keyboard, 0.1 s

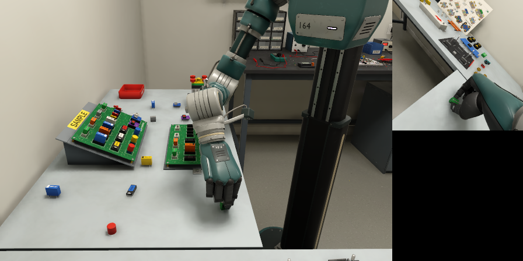R 70 432 527, 0 100 -1, 32 -1 -95, 2, tips 15 33 125, 16 56 126, 6 43 74, -10 40 66, -21 40 59. Base. Camera 456, 0 44 90, 100 -1 0

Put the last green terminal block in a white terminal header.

> x2 thumb 0 2 -1 index 1 -2 -1
